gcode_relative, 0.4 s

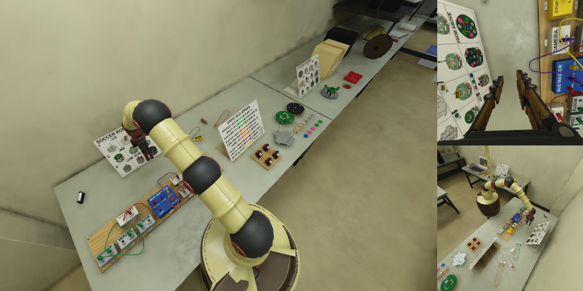R 774 48 187, 1 1 -100, -99 12 -1, 31. Base. Camera 38 143 1076, 43 -42 -80, -69 -72 1

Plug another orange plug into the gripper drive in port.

G91 G1 X-0.1 Y-0.1 Z0.1
M100 (base) -0.9 -118.2 0.1
